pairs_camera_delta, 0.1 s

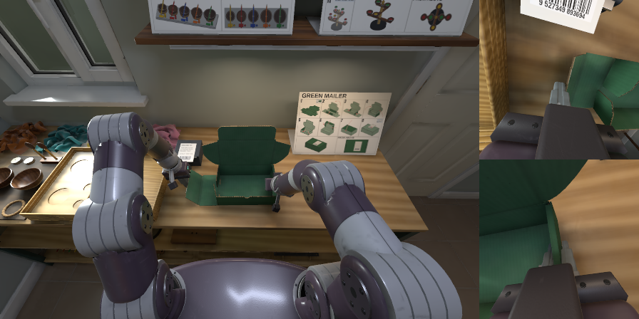R 148 106 856, 0 10 99, 100 -1 1, 14. L -226 100 833, 17 59 79, 99 -12 -12, 0. Base. Head 0 50. Camera 751, 0 -64 -76

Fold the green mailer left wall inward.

R: position x=-1 y=+5 z=+6 rotation rx=+0.9 ry=+0.2 rz=+0.2 grip=-4 | L: position x=+41 y=-12 z=-13 rotation rx=-0.2 ry=+0.3 rz=+0.1 | base forward=+0 left=+0 turn_left=+0.0
